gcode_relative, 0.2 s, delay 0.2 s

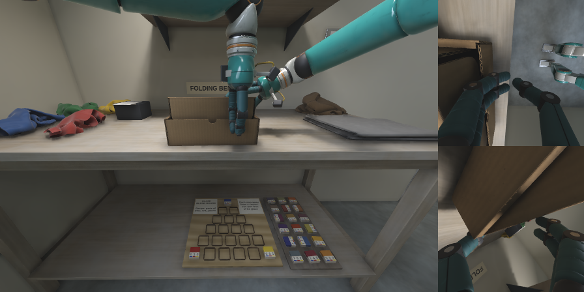R 709 -79 891, 14 85 -51, -70 45 56, 80, tips 0 -49 145, 12 49 146, -12 47 147. L 532 -62 863, -4 -1 -100, -100 1 4, 3, tips 0 11 146, 12 -9 147, -12 -9 147. Base. Camera 190 -3 963, 92 -3 -39, -4 -100 0

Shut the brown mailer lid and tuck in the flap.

T1 G91 G1 X0.0 Y0.0 Z0.0 A0.0 B0.0 C0.0 S80.1
T2 G91 G1 X-12.9 Y0.6 Z3.7 A-0.1 B-1.9 C0.1 S6.4
